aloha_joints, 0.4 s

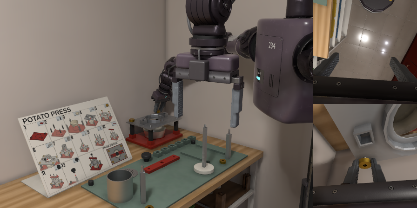R joints 32 87 -59 55 -43 0 122, 364 -801 125, 22 -38 -90, 86 52 0, 25. L joints 167 51 -143 123 -82 42 -165, 377 278 423, 0 0 -100, -78 62 0, 110. Torso joints 864. Base. Camera 530 888 615, -9 -96 -26, -100 10 -1
[2.914, 0.883, -2.504, 2.138, -1.424, 0.725, -2.885, 1.00, 0.550, 1.516, -1.030, 0.958, -0.748, -0.007, 2.122, 0.23, 0.864, 0.000, 0.000, 0.000]

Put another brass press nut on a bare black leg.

[2.916, 0.886, -2.504, 2.142, -1.424, 0.723, -2.883, 1.00, 0.865, 1.267, -1.040, 0.641, -1.065, -0.376, 2.522, 0.33, 0.865, 0.000, 0.000, 0.000]
